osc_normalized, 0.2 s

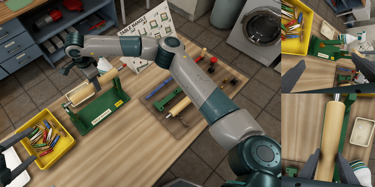R 693 -416 276, -2 1 -100, 87 -49 -2, 43. L 798 -76 298, 1 -79 -62, 1 -62 79, 128. Base. Camera 313 -73 994, 20 -45 -87, -94 -34 -4

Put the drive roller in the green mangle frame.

[0.090, 0.027, -0.121, 0.000, 0.000, 0.000, 0.48, 0.000, 0.000, 0.000, 0.000, 0.000, 0.000, -1.00, 0.000, 0.000, 0.000]
